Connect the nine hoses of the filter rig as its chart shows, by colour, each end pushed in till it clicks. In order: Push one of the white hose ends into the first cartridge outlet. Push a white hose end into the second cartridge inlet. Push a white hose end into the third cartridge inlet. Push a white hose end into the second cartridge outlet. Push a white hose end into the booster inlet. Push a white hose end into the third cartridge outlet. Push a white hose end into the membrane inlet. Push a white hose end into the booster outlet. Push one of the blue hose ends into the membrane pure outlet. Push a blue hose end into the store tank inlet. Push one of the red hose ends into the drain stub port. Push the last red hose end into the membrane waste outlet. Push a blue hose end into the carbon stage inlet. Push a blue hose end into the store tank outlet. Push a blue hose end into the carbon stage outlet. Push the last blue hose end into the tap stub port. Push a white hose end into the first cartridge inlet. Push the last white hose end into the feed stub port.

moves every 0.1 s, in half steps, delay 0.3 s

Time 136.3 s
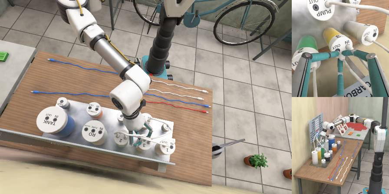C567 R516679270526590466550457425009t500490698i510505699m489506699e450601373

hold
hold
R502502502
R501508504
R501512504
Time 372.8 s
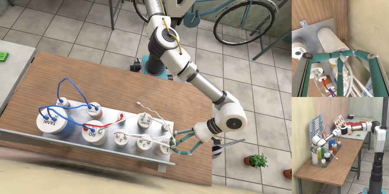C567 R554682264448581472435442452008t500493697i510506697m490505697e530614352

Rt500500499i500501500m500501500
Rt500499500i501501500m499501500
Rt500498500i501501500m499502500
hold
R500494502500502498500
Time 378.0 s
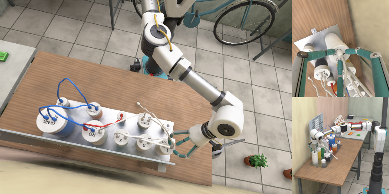C567 R553678263469593483418464455031t500478699i518511700m480511700e522609351

hold
Rm502499500
hold
R503496504t500499500i501500500
R513490508
R527482511
R542474515
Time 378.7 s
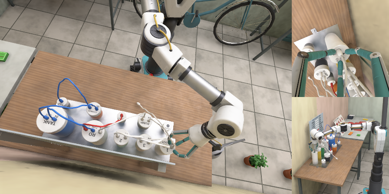C567 R553677263469593483418464455030t500479699i518510699m481511699e521609351

R556466519
R569462531500492498500e528478505
R573462547502484496500
R565476575505472493500
R552492599507462491500
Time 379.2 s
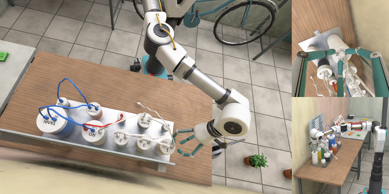C567 R557675265469593483418465455030t500478699i519510700m481511699e525608351

R534508613509456489500
R520518617511454489500e395520499
R506526614511452489500e399522504
R497530608513452490500e406522507
R486532601513452492500
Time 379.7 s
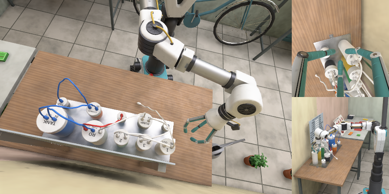C567 R572671279477595480427469439031t500478699i519510700m481511699e516607350

R478534594515452492500
R467536587515452494500
R460536582515452494500
R451538575517452494500
R443536568517452496500
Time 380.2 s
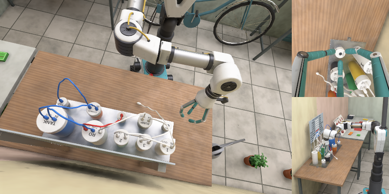C567 R572677300490598482450479416031t500478699i519510700m481511699e495611352

R438536561517452496500
R433536556516452498500e419510534
R427536551516452498500
R423536549516452500500
R418536544516452502500
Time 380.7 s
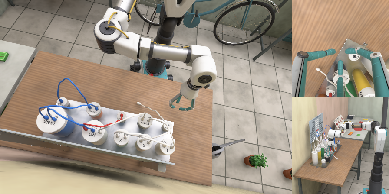C567 R562685315498599490481490402031t500478699i519510700m481511699e478616357

R414536542514452502500
R407538539514452504500
R401540536514452504500
R395542533513454506500
R396548529513456506500e444504544
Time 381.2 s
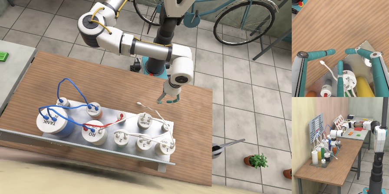C567 R546693326500600500515500401031t500478699i519510700m481511699e463618365

R409554521511464505500e455504537
R428558509507474505500
R452556500504484502500
R472550495
R486532496
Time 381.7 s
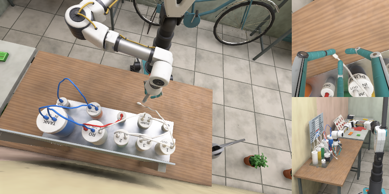C567 R525703332496600509545510411031t500478699i519510700m481511699e451619374

R494516497
hold
hold
hold
R498512502495498507500
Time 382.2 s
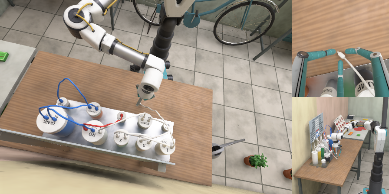C567 R518712332494599511551512415031t500478699i519510700m481511699e449622376

R492528499490494515500
R494540497488492517500
R499540494488494515500
R501534492491496509500
R503528492495498505500
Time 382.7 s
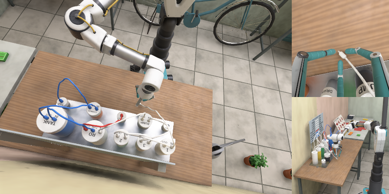C567 R516715331490599508552512416031t500478699i519510700m481511699e449623376

hold
R502508498
hold
hold
hold
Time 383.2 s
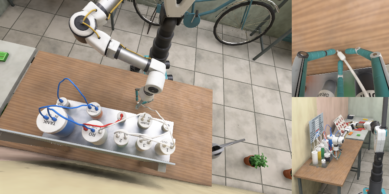C567 R516721329484599503554511416031t500478699i519510700m481511699e452627374

Rt500506500i495498500m505497500
Rt500510500i491495500m509495500
Rt500505498i494497498m506497498
Rt500501500i499499500m501500500
Rt500501500i498499500m501499500
Rt500509498i490494497m510494497
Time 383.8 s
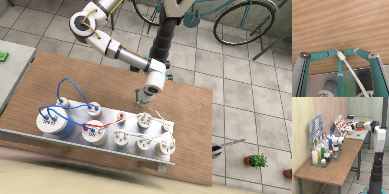C567 R516722329484599503554511416017t500486699i513507700m487507699e452627374

Rt500515495i481489493m519489493
Rt500517493i478488490m522488490
R502496502
R502492502t500514495
R502484502
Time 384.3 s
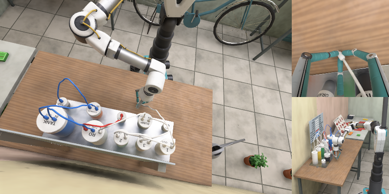C567 R516721329484599503554511416010t500489698i510505699m489506699e452627374

R502476502
R502468502
R502462502
R502466502
R502476502
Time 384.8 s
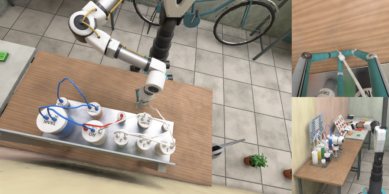C567 R516720329484599503554511416009t500490698i510505698m490506698e452626375

hold
hold
hold
Ri479490491m522488491
hold
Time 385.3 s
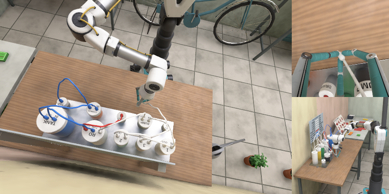C567 R516715329484599503554511416009t500490698i510505698m490506698e451624375

R502498500
hold
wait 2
R504472500498504498500e492484503
R508448499495510495500e487474504
R527428491489520491500t500513496i478491491m522488490
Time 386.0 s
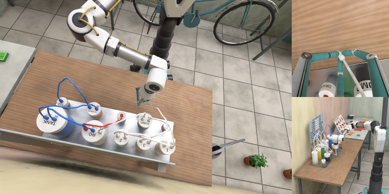C567 R516715329484599503554511416009t500490698i510505698m490506699e451624375

R546426486485530488500
R565436478482536486500
R576450475478540485500
R578462473476540485500
R578468471474540485500
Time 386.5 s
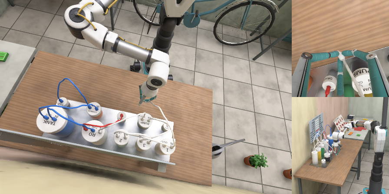C567 R521704327490599499544503410009t500490698i509506699m489506699e450620375

R577474467473540487500
R573478461473540489500
R570480454473540491500e546512471
R569482446471540492500e550512470
R568482438470540494500
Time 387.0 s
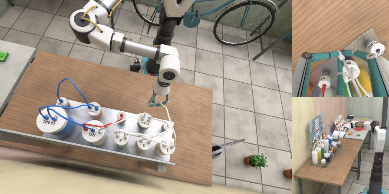C567 R535698320497599485519486403009t500490698i509506698m489506699e455621371

R569486432472538495500m523489490
R563492431476532497500
R554500434480524498500
R539512442486516500500
R524524453
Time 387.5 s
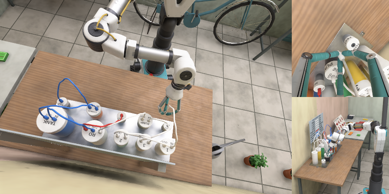C567 R550694306494594466488466407009t500490698i509506698m489506699e467624364

R510530467
R503528476
R499518488m524490490
hold
Re496494500
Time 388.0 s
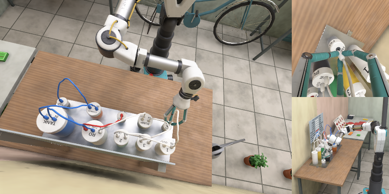C567 R556698295491591460479459411009t500490698i509506698m489506699e479628360

R502498502
hold
hold
hold
R500500504
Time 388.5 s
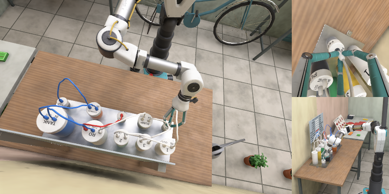C567 R556699293491591460480459411009t500490698i509506699m490506699e479628359

R500502504
R500506504
R502508502
R502508502
R502508502
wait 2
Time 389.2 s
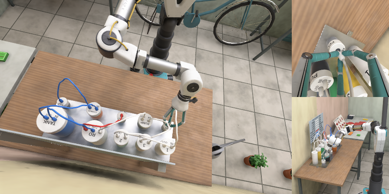C567 R556701294491591460480459411009t500490698i509506699m490506699e479629360

hold
R502504502
R502508502
R501512504
R501514504
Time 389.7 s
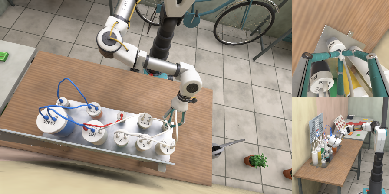C567 R556702294491591460480459411009t500490698i509506698m490506699e479629360

R501516504t500511496m524489489
R502516502
R502510502
hold
R500502502
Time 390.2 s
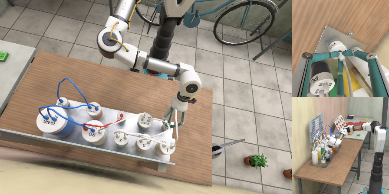C567 R556703294491591460480459411009t500491698i509506699m490507699e479630360

R500498500t500508497i484492493m518492492
Rt500503499i494497498m506497498
R502498500t500499500i500501500m499500500
Rt500499500i501501500m499501500
Rt500498500i501501500m499501500
Rt500498500i502501500m499501500
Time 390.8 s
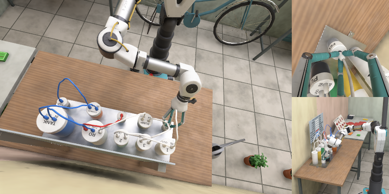C567 R556703294491591460480459411010t500490698i510506699m489507698e479630360

Rt500498500m499501500
Rm499501500
R500496502t500498500i502501500m499500500
R500488500504498499500t500497501
R500478498506498499500t500496501i502500500m499500500
R500470496508498499500t500497501
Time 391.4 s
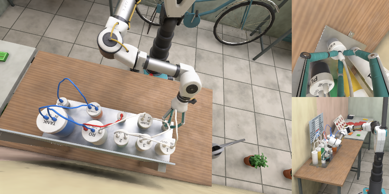C567 R556703293491591460480459411017t500487698i513508699m486509699e479630360

R500468496508498499500m499500501
R502476496
hold
R502494502502500500500
Rt500502501i499499501m503498500
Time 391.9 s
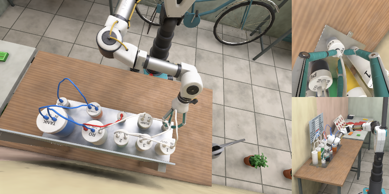C567 R556699293493593464481463409022t500483699i515508699m485509699e479628359

Rt500504501i497498501m505497500
Rt500505500
Rt500502500i495497500m505497500
Ri495497500m505497500
Ri495497500m505497500
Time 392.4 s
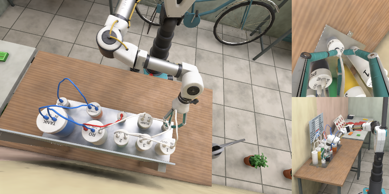C567 R556699293493593465481464409016t500485700i513507700m488507700e479627359

Ri495497500m501500500
Ri494497499m500500499
Rt500507498i493496497m508496497
Rt500510496i490495495m512493495
Rt500509497
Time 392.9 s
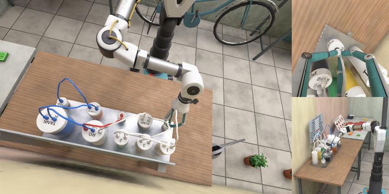C567 R556699293493593465481464409009t500485700i508504700m491505700e479627359

R502504502
R501510504
R499516506
R499520508t500508498
R499524508t500509497i489493495m513492495
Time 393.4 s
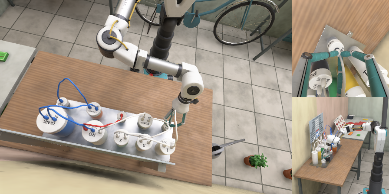C567 R556699293493593465481464409006t500488699i506504699m492505700e479627359

R499528508t500509497i488492495m514490495
R499530508t500510497i486491495m515489494e496506503
R499532508t500510497i485489494m517487493
Ri484489493
Rt500504499i491493497m510490496
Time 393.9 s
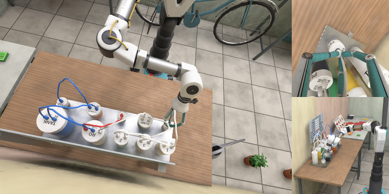C567 R556700293493593464480463409007t500490698i507506699m493507700e479628359

Rt500505498i490492496m512489495
Rt500504499i491492497m510490496
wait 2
R500504504
R502490500
R502488500t500501499i495495497m505493497
Rt500495500i504501499m496499499
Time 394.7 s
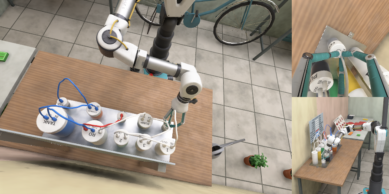C567 R556701293493593464480463409007t500491698i507506699m493508699e479628359

Rt500491501i510505500m491503500
Rt500491501i511506501m489504500
R502496502m492504501
Rt500498500m497502500
Ri501500500
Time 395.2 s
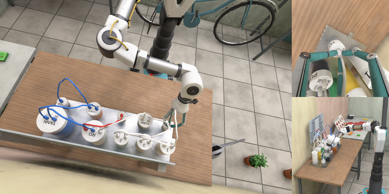C567 R556700293493593465481464409019t500483699i513508699m487508699e479627359

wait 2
R504490513i500501500m499500500
R507484525
R509474541
R512468552
R514462564502500500500
